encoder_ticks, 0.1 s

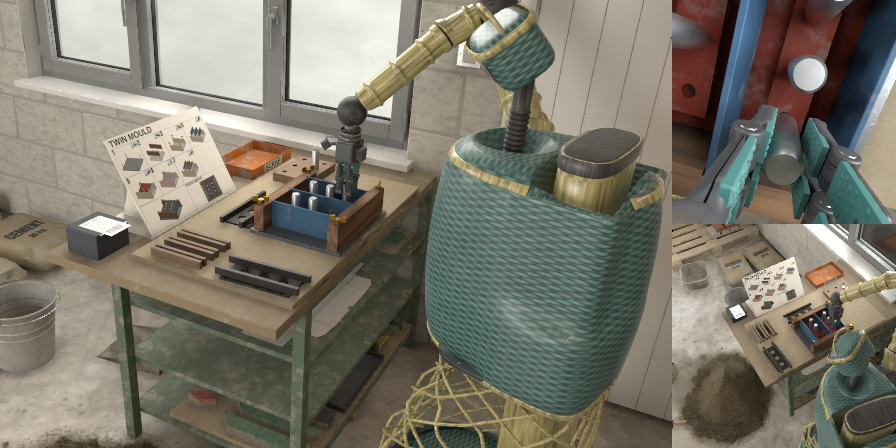R joints 146 30 26 122 -54 -49 40, 617 -191 872, 1 1 -100, 20 -98 -1, 23. Torso joints 487. Base. Camera -481 1338 1654, 54 -72 -43, -79 -61 5
3712,2390,2348,3436,1428,1489,2498,23,487,0,0,2048

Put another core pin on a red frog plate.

3704,2385,2342,3438,1421,1503,2501,0,488,0,0,2048
